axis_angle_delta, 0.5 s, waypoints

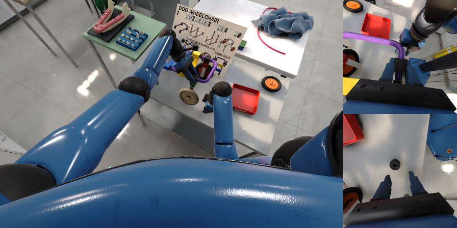R 454 -236 61, 16 4 -99, -86 49 -12, 48. L 549 -162 198, -49 -54 -69, -82 56 14, 30. Base. Camera 91 -6 821, 41 -4 -91, -9 -100 0

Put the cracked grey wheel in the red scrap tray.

right position: -0.6 5.2 1.3; rotation: 0.36 -0.26 -0.90 53.0
left position: 0.0 0.0 0.1; rotation: 0.66 -0.74 0.13 0.4; gripper: 0.0
base: 0.0 0.0 0.0
